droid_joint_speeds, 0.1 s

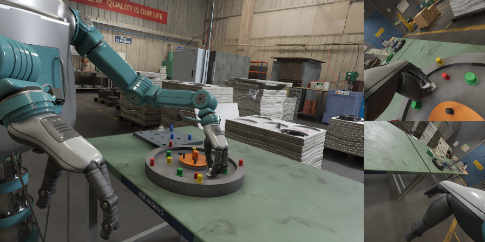R joints 19 11 -11 121 6 -96 15, 473 -206 137, 0 0 -100, 100 0 0, 96, tips 15 -12 123, 21 106 124, 4 106 125. L joints 43 28 -29 69 57 -62 -33, 583 237 53, 0 0 -100, -74 67 0, 7, tips 14 -37 123, 23 -59 124, 6 -58 125. Torso joints 352. Base. Camera 693 -434 342, -31 93 -21, 94 34 9

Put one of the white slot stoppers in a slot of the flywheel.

[0.01, 0.00, 0.00, -0.01, 0.00, 0.00, 0.00, 0.00, 0.000, 0.000, 0.000, 0.000, 0.000, 0.000, 0.000, 0.000, 0.000, -0.01, -0.05, -0.01, -0.14, 0.01, 0.09, -0.10, 1.00, 0.020, -0.080, -0.060, -0.010, 0.040, -0.030, 0.000, 0.040, -0.040, 0.000, 0.000, 0.000, 0.00]
